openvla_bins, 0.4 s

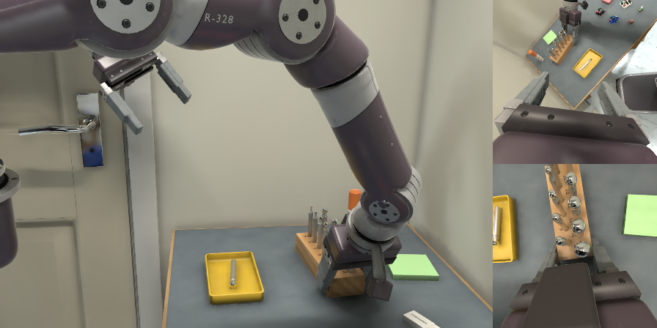R 156 180 799, -12 65 75, 98 -7 21, 60. L -145 -92 847, 63 78 -4, -70 54 -46, 94. Camera 1233, 0 -96 -29

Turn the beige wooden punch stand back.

128 126 127 127 128 129 211 128 128 128 128 128 128 255
